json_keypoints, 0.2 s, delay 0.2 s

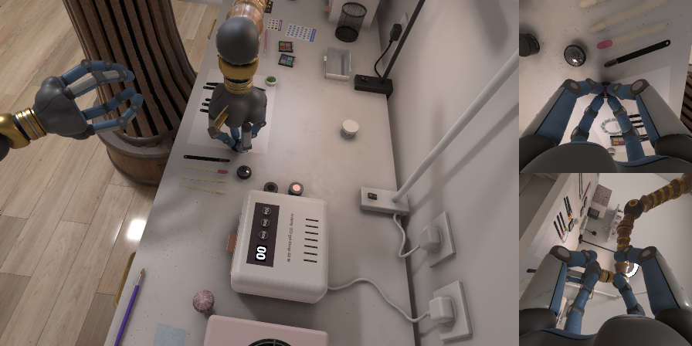R 544 -228 928, 1 100 0, 41 0 91, 50, tips 0 -35 179, 35 0 179, 0 35 179, -35 0 179. L 707 -47 782, 1 0 -100, -29 -96 -1, 16, tips 0 18 177, 20 0 178, 0 -18 178, -19 0 178. Camera 1131 -360 1442, -40 38 -84, 61 79 7
{"right": {"points": [543.2, -348.2, 927.6, 529.5, -228.1, 895.7, 558.3, -228.3, 959.7], "thumb": [0.0, -34.7, 179.2], "index": [34.8, -0.2, 178.8], "middle": [0.1, 35.0, 178.9], "ring": [-34.5, 0.0, 178.9]}, "left": {"points": [705.5, -47.6, 902.4, 701.5, -64.4, 782.3, 712.0, -30.2, 782.5], "thumb": [0.0, 17.6, 177.3], "index": [19.9, 0.5, 177.9], "middle": [0.1, -17.8, 177.5], "ring": [-18.5, 0.0, 178.0]}}

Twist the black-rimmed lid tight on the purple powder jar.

{"right": {"points": [543.1, -347.9, 928.0, 529.4, -227.8, 896.1, 558.2, -228.0, 960.0], "thumb": [0.0, -35.0, 179.3], "index": [34.7, -0.2, 178.9], "middle": [0.1, 34.9, 179.0], "ring": [-34.4, 0.0, 178.9]}, "left": {"points": [705.7, -47.9, 888.0, 700.9, -56.4, 767.9, 712.5, -38.5, 768.1], "thumb": [0.0, 13.2, 174.8], "index": [9.9, 0.5, 172.9], "middle": [0.1, -8.8, 172.6], "ring": [-8.5, 0.0, 172.0]}}
